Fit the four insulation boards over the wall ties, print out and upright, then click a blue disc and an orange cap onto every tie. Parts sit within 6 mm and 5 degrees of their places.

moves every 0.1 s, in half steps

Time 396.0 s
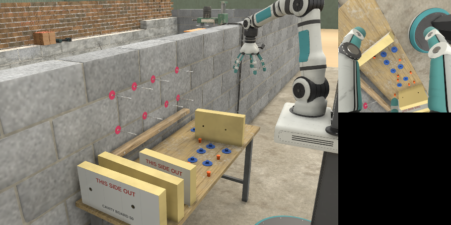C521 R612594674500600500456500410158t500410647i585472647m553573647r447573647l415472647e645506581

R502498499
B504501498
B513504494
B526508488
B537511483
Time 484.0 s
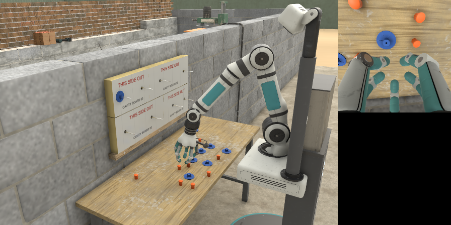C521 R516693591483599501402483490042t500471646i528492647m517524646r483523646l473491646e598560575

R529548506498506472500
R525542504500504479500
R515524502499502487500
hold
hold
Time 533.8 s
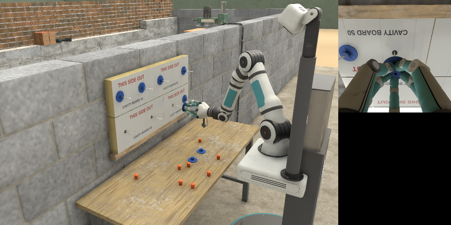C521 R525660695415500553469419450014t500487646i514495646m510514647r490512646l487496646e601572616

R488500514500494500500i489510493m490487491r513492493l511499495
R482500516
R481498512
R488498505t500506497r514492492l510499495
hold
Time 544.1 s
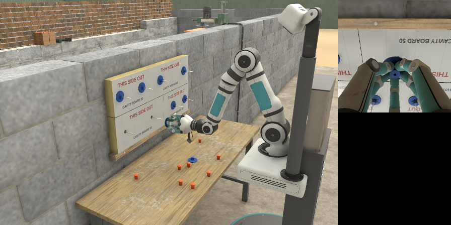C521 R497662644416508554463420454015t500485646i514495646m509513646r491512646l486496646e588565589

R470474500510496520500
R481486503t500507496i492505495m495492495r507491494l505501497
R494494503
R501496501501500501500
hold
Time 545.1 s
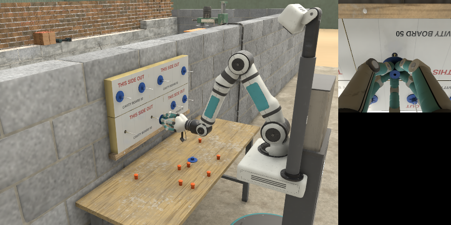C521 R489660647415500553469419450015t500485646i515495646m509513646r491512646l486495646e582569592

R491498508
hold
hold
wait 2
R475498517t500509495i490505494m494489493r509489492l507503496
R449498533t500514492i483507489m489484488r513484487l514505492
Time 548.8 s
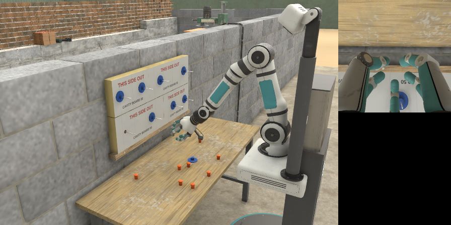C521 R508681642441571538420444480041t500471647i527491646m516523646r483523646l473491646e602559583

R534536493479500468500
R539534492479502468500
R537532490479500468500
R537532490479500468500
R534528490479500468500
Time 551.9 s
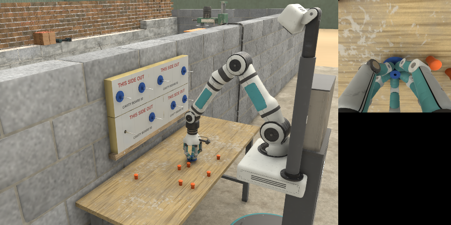C521 R529712634499600501400499493015t500486647i514495646m509513646r491513647l487496646e582570598

R463474483510498526500
R451480477511500530500t500508496r506491494
R446482476514500533500
R446478476517500533500
R447474475517500533500
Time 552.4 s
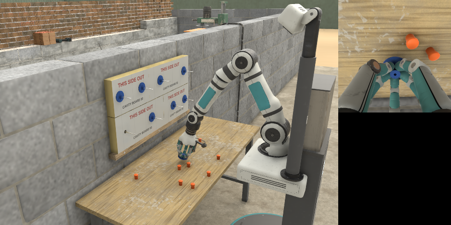C521 R515706629472595513404473491015t500485647i515495646m509513647r491513647l486496646e586566591

R447468472517498533500
R448464469517498533500i491504495r507491494l508503496
R444458465517498533500i492503495l507502496
R442454461517498533500i491504495l508503496
R441452456518500535500i492503495l507502496
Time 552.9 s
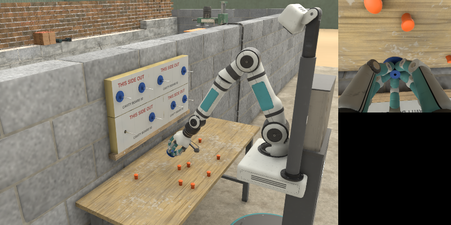C521 R499697621445580526416448483015t500485647i514495646m509513647r491513647l486496646e589564583

R441450454518500535500
R444448454518500532500t500509495i491504495m494490494r507490494l509503495
R447448457518500532500t500510495i489504494m493489493r508489493l510503495
R449450460518500532500t500508496i492504496m494491495r506491495l507502497
R452452460518502532500t500509495i491504495m494490494r507490494l508503496
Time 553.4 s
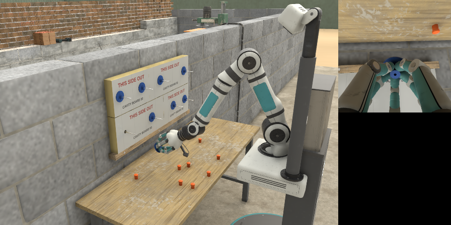C521 R483683610425555538435430472015t500486647i514495646m509513647r491513647l487496646e586564576

R455450460521502532500t500508495i492504495m494491494r506491494l507502496
R459450461521504532500t500509495i491504495m494490494r507490493l509503495
R461450463521504532500t500510495i489504494m493489493r508489492l510503494
R462450462521504532500t500509496i491504495m494490494r507490494l508503496
R465450459520504531500t500510495i490504494m493489493r508489493l509503495
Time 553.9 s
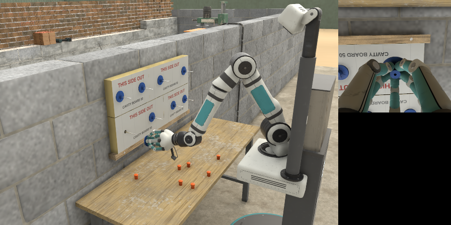C521 R471669599416523548455420460015t500486647i514495646m509513647r491513646l487496646e578568570

R465452462521504529500t500511494i488505493m492488492r509488492l511503494
R463462474517504525500t500508496i492504496m494491495r506491495l507502496
R465474489511504517500t500508495i492504495m494491494r507491494
R479486498507502510500r506491494
hold
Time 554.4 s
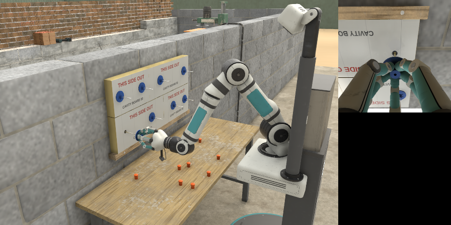C521 R462660594415500553469419451015t500485647i514495646m509513647r491513647l486496646e570573565

Rt500508496i492504496m495491495
R503496500
hold
hold
hold
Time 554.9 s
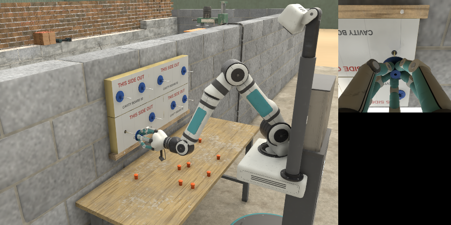C521 R462660593415500553469419450015t500485647i515495647m510513647r490512646l487496646e569573565

R497498508m494491495r507493495
R491498514
R487498515
R485498511
R487498509
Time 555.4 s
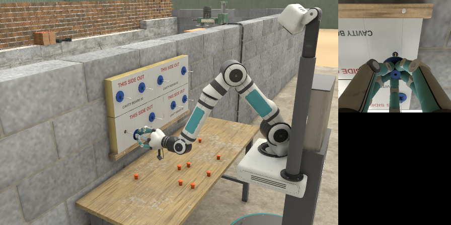C521 R459660596415500553469419450015t500486647i515495647m510513647r491512646l487496646e568574567

R488498508
R494498505
Ri491504495m494491494r508493495l506501497
hold
hold
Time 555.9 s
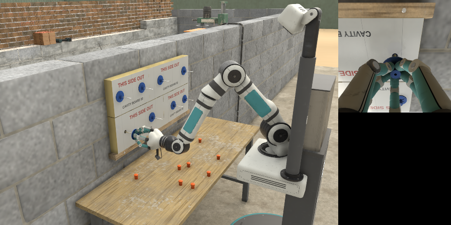C521 R457660597415500553469419450015t500486647i515495647m510513647r491513646l487496646e567575567

hold
hold
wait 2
R477496519t500512493i485506490m490486490r512489491l512502493
R450496535t500517490i479508485m486480485r515483486l519504488
R442498540i479509485r515483486
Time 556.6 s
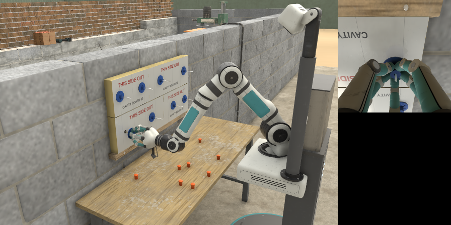C521 R450660602415500553469419450014t500486646i514495646m510513646r491512646l487496645e565577569

R448498534t500519488i477510483m484478482r517480483l521505486
R462498527t500521486i474511480m482476479r519478480l524506483
R474498519t500519488i476510482m483477481r518480482l522505485
R479496516t500520487i474511480m483476479r519479480l523505484
R472496520t500522485i472510478m481474477r519475477l528508478
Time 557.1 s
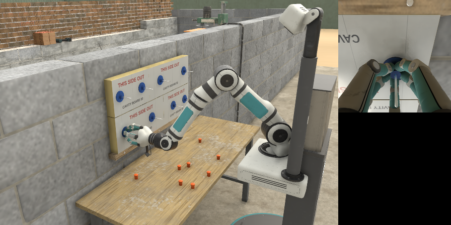C521 R443660606415500553469419450013t500487646i514495645m509513646r491512646l488497645e560581572

R472496520
R472496520
Rt500522486
hold
R474496519t500517490i478508485m485480485r515481485l522506485
R479496516t500506497i492503496m495493496r505493496l508502496
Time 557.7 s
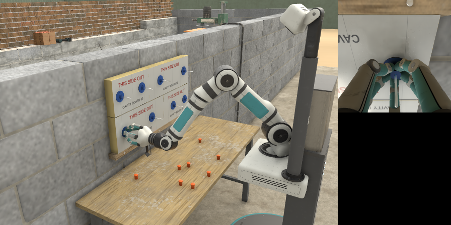C521 R443660606415500553469419450013t500487645i514495645m509513646r491512646l488497645e560581572

R488496511t500499500i501500500m500500501r500500501l499500500
R495496507m500501500r500501500
R504496502t500499500m500501500r500501500
R517496492t500499500i500500499m500501500r499501500l500500499
R536496480t500497500i502499500m501502500r498502500l497499500
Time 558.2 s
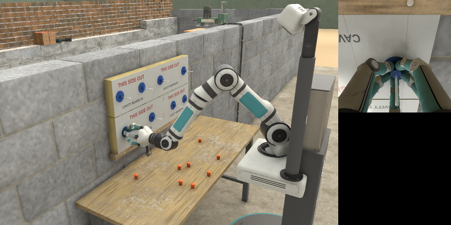C521 R444660606415500553469419450018t500484646i516494646m511515647r490514646l486496645e561580571

R561496463t500492499i506498499m503505499r496506499l493497500
R576496455499498499500t500489500i510497500m506508499r494508500l489496501
R563498459490492493500t500490501i510498501m506508501r494508501l489496502
R545500467481486488500m504505501l492497501
R532506473475482482500t500497501
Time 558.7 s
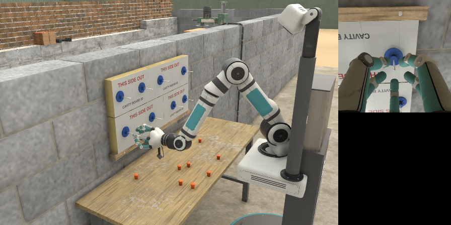C521 R459660595412508548468417454039t500473646i526491646m517523646r484522646l475492646e572571568

R524512478475482479500l498499500
R515518481476482476500t500499500r500501500
R509522481477482475500r500501500
R504528483476484473500
R496532487477486472500
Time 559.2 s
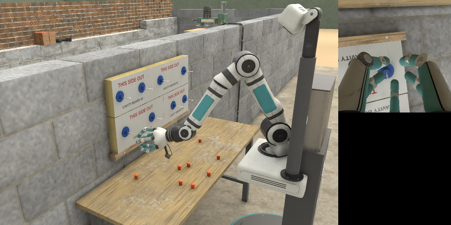C521 R462667589411536528456417467042t500471647i527491646m517523647r483523647l473491646e582565571

R486536491479488471500
R482540492480488469500
R482544492482490468500
R483548494483492467500
R485550489486492467500
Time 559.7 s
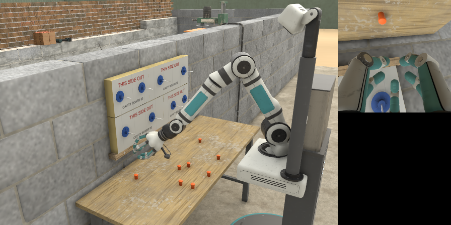C521 R458679586423563512436427476042t500471647i527491646m517523647r483523647l473491646e578568573

R488552484486494467500
R490552477486496464500
R490550477489498464500
R491544481493500463500
R489538488495502464500
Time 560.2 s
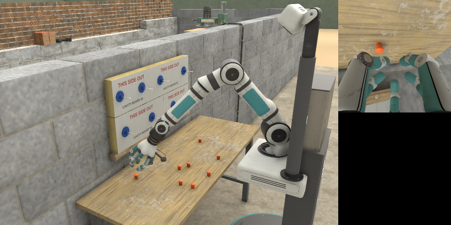C521 R455694581448585502416449480042t500471647i527491646m517523647r483523647l473491646e566576574

R487528498497504467500
R488520505501504469500
R490512512504506469500
R491508519504508469500
R493502525506510471500
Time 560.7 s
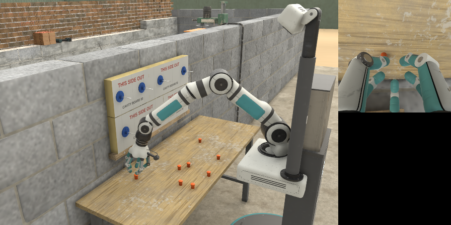C521 R452700583476597505404477485042t500471647i527491646m517523647r483523647l473491646e555587574

R497500530505512473500
R499502528505512476500
R500508524505508482500
R502506514505504490500
hold
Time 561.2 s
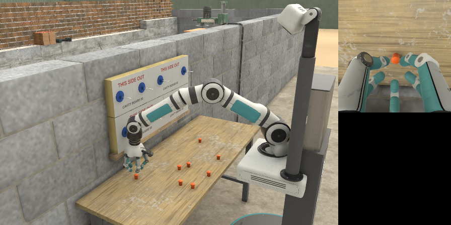C521 R452702589496599511400496492042t500471647i527491646m517523647r483523647l473491646e548597576

hold
hold
R501518499
R501538499500502500500t500502500i499500500m499499500r501498500l501500500
R501544501t500505500i495501500m497496500r503496500l504501500
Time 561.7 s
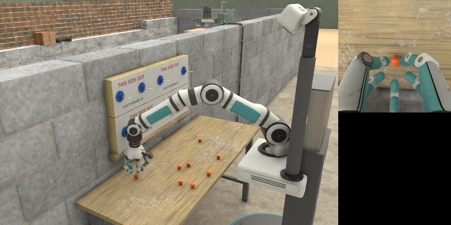C521 R452706589496599511400496493042t500471647i527491647m517523647r483523647l473491646e546599576

R501536501t500505500r503496500
R503534500t500505500i495502500m497496500r503496500l504501500
R503530500t500505500i495502500m497496500r503496500l504501500
R503518500m497496500l504501500
R501504499t500502499i497501499m498497499r502497499l503501499
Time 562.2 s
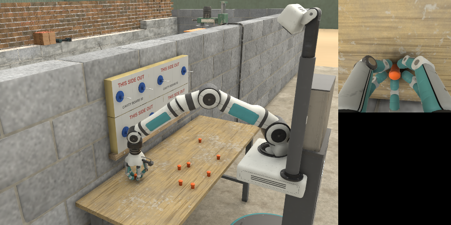C521 R452715589496599511400497493027t500479647i520493647m513518647r487518647l478493647e544603576

R506498489493500498500t500506497i492503496m495493496r505493496l508503496
R509498478487500495500t500502500i498501500m499498500r502498500l502501500
R513500472485500495500t500503501i497501501m498498501r502497501l504501501
R514500474485500495500m499499502l505502502
R511498485t500504501i496501501m498497501r502497501l503501501
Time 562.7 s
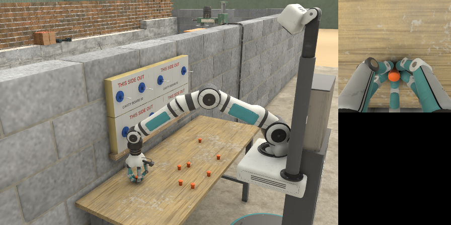C521 R454716583499600501400499494018t500483647i516495647m510514647r490514647l484495647e544603576

R504498496t500505500i495501500m497496500r503496500l505502500
R501498499t500502498i496501497m497496497r503496497l504501497
Rt500505496i491503494m494492494r506492494l509503494
Rt500508494i487504491m492489491r508489491l513504491
R501494501i488504493m493490493
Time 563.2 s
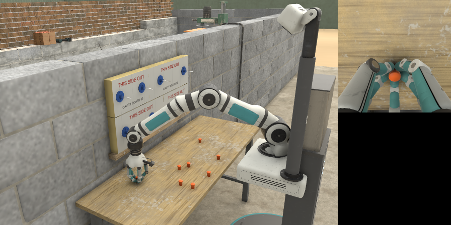C521 R455716582500600500400500494012t500486646i514495646m509511646r492511646l486495646e544603576

R500476500499498501500m493491493r507491493l511504493
R497458497498498504500
R489446491498494515500
R479444486495490527500
R475442485494488532500
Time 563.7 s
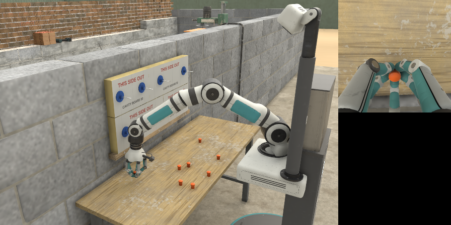C521 R451706581489599498401489489012t500486645i514496646m509511645r492511645l486496645e548595576

R474442486494488535500
R475440485497488538500
R476438489500490538500
R481436491503492538500
R483432494503494538500i488503493m492492494l511502494
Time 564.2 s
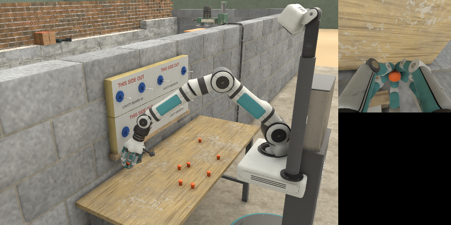C521 R444690577457590494412457480012t500486645i514496646m509511645r492511645l486496645e559582575

R485428495505494538500
R487424498507496537500
R494422503508500539500
R500420508510504537500
R508418512514506536500
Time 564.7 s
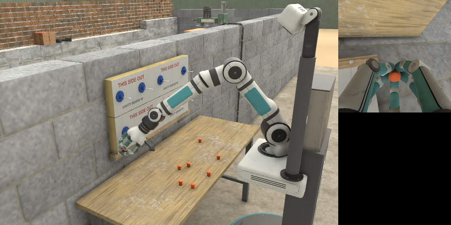C521 R440669577429570498432431475012t500486645i514496646m508511645r492511646l487495645e571572573

R515416513515508535500
R523414517515512535500
R529416520517514530500
R533418521520516528500
R533418518521516529500
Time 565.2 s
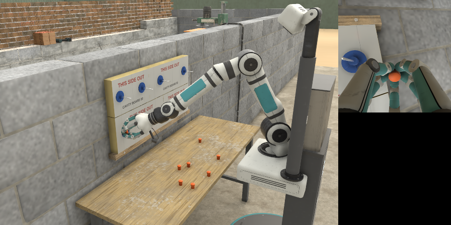C521 R445646582412545516452418469012t500486645i514496646m508511645r492510645l487495645e586563571

R533420516523518528500i488501493m493492494r508492494l511504493
R533420516523520525500
R535420511523520525500i488499494m494493495r507493495l512502494
R536420510524520524500
R536422510523522522500t500509495l512499494
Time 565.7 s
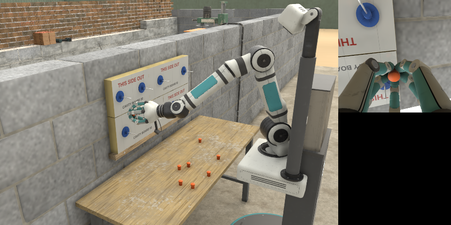C521 R454624586409518538465416458012t500485646i514496645m508511645r492511645l486497645e597560568

R533424513522522521500
R521438516519520515500
R506454519514514512500
R499474511507508507500
Ri487499493r506493495l513499493
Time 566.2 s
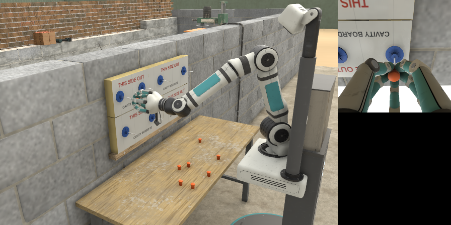C521 R458610590415500553469419451012t500485646i514496645m508511645r492510645l486497645e599559567

hold
hold
R493498507m495494496r506494495
R485498511
R482498513501500499500
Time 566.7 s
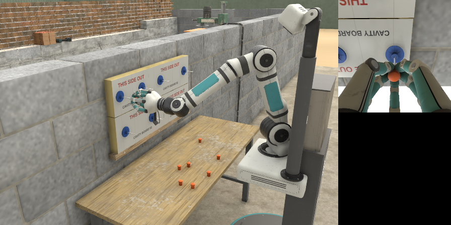C521 R456610591415500553469419451012t500485646i514496645m508510645r492510645l486496645e597560568

R485498511
R493496507i487499493m495495496r506494496l513498493
R498498504
hold
hold
R497498506t500516490i479500487m490488491r510487490l521499487
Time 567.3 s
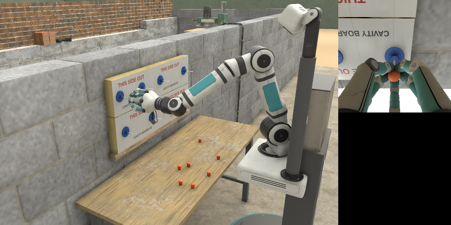C521 R454610593415500553469419450012t500485646i514496645m508511645r492510645l487496645e596560568

R488498511t500523484i471504479m485481483r515480482l529502479
R484500512m484480483r516480482l530502479
R487500512t500523484i471504479m485481483l529502479
R487500512t500522485i471503479
Rt500521486i473508479m484479480r517478479l527508479
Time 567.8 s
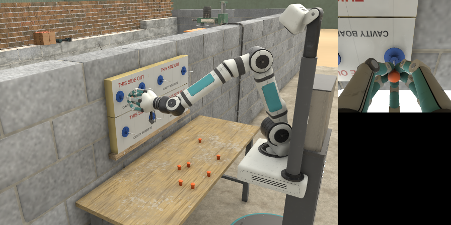C521 R452609594415500553469419450010t500485645i513496645m508509644r493509644l487496645e594561568

hold
hold
R495500507t500511494i485503491m491488491r509488491l515503491
R498500504t500499500i500499500m500499500r501500500l500499500
R503500503i500499500m500501500r500501500
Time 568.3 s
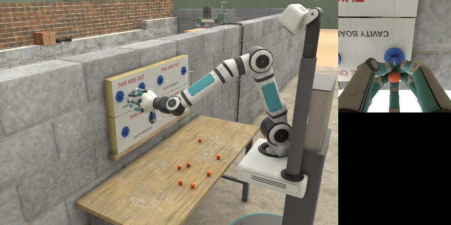C521 R452610594415500553469419450011t500485645i514497645m508510645r492510645l486498645e594561568

R507500499t500499500i500499500l500499500
R517500492t500499500i500499500m500500499r500500499l500499500
R528500486t500499500r500500499l500499500
R542506478496496498500t500495500i504498499m503503499r498502499l496498499
R555516471492490497500t500490500i508496499m505507499r494507499l491496499
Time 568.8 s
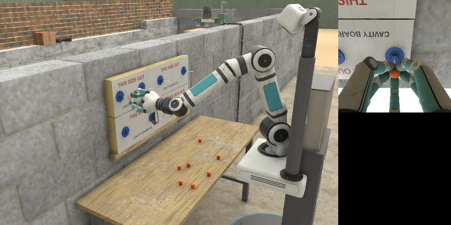C521 R456610591415501552469419451020t500482646i517496645m511514645r489515646l483496646e598559568

R558536471485484492500t500489501i511495501m507510500r493510499l488495500
R551554478479478486500t500493501m506508502r494509501l491496502
R546568482475478479500m503505502
R545574484474478478500t500499500r499501501
R540576485474480475500
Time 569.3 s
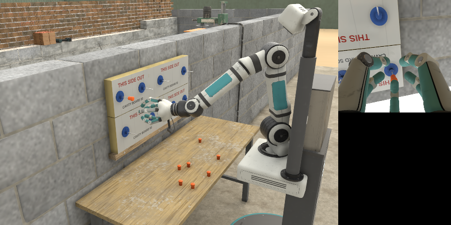C521 R469626584408521534465415460042t500472646i527491646m517523647r483524646l472491647e612557569

R536578489476484473500
R531578493476486471500
R529578496477486469500
R530576497479490468500
R531576499480492467500
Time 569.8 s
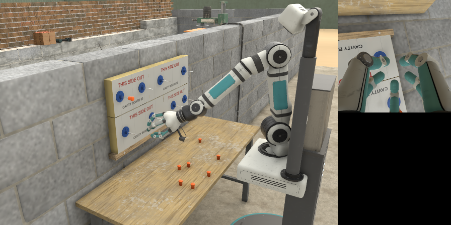C521 R478648581415551515447420473042t500471646i527491646m517523647r483523646l472491647e613556570

R533574497482492465500
R537574496483494464500
R540570493485496463500
R541570492486498461500
R544568492489500461500
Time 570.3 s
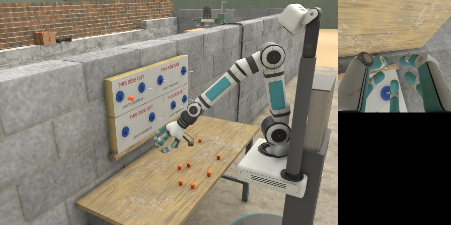C521 R488669579436577502424438481042t500471646i527491646m517523647r483523646l472491647e608557571

R543566491492502461500
R542560489492502461500
R540560488493504460500
R540558488496506460500
R540556488499506460500
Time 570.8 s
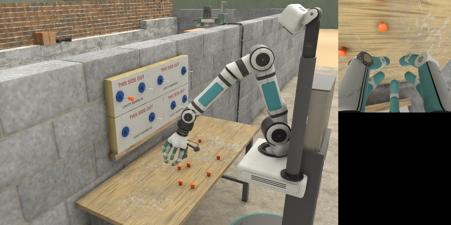C521 R500687576468595498406468487042t500471646i527491646m517523647r483523646l472491647e596560572

R539554489500506462500
R536554492502508463500
R533550494501506469500
R526542495502506476500
R514524498502504487500
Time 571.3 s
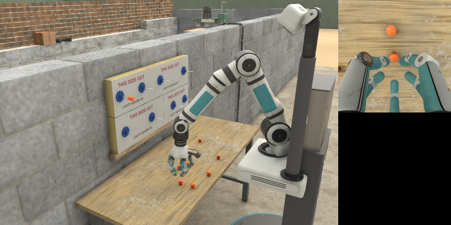C521 R509701574498600500400498493042t500471646i527491646m517523647r483523646l472491647e582565571

hold
R503498500
hold
R501502501t500501500i499500500m499498500r501499500l502500500
R500520500t500505500i496501500m497496500r503496500l505502500
